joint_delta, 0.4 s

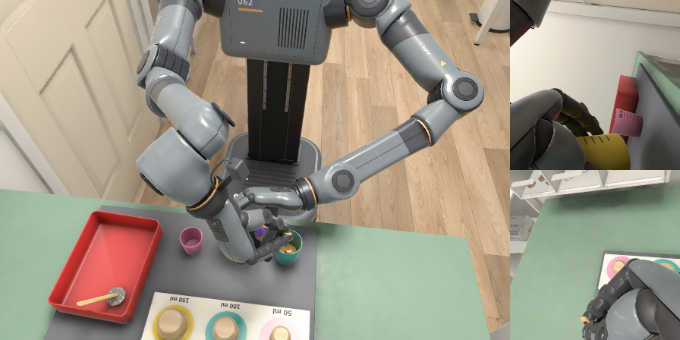R joints 78 13 -24 52 72 -89 64, 676 92 198, -51 67 -54, 79 11 -60, 0, tips 17 39 123, 24 52 125, 6 51 125, -14 42 56. L joints 45 57 -65 103 8 8 16, 620 6 72, 69 -45 -57, 13 85 -51, 44, tips 17 -14 124, 26 -73 125, 6 -75 124, -15 -74 120. Torso joints 511. Camera 976 98 752, -60 -10 -79, -17 99 0

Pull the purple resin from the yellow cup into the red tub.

R379594542712444524586500t505528486i499483491m500485491r500501500 L674530321541476368510485t506455485i498526492m500513497r500505499
